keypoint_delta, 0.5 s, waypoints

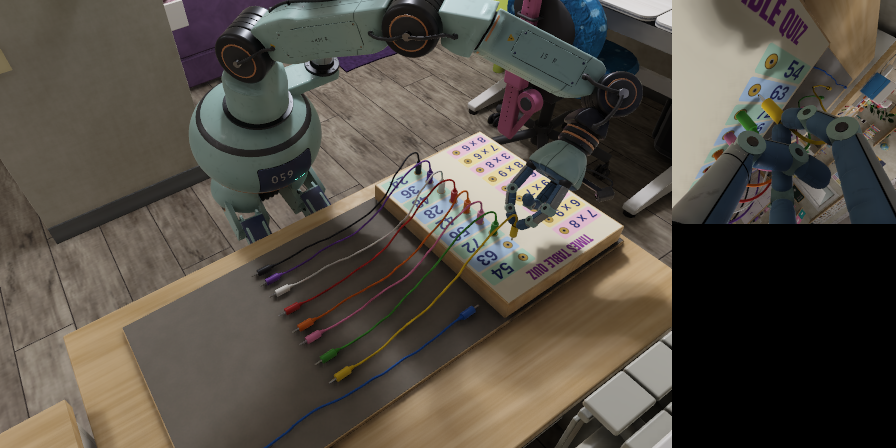R 274 674 634, -59 65 -48, -51 -76 -40, 14, tips 0 28 102, 8 2 144, -8 2 145. Base. Camera 780, -5 72 69, 100 7 0

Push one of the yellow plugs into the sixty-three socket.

R492517499494490494508511505t500500500i488499494m512499494 B500500500
